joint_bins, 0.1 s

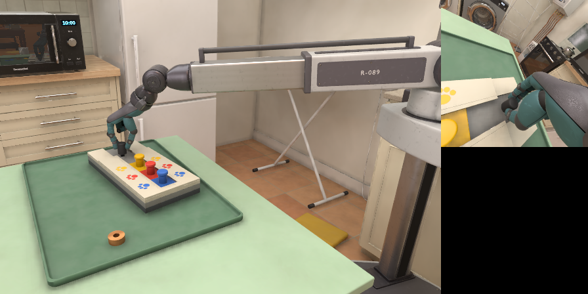R joints 25 85 274 -3 -48 6, 838 -356 72, 1 0 -100, 87 -49 1, 17, tips 16 31 122, 25 64 123, 8 62 123, -8 28 65, -17 31 57. Torso joints 635. Camera 886 647 470, -31 -87 -38, -94 33 2

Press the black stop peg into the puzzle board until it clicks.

128 127 128 128 129 128 4 128 128 128 128 128 128 128 128 128 128 128 128 128 128 128 128
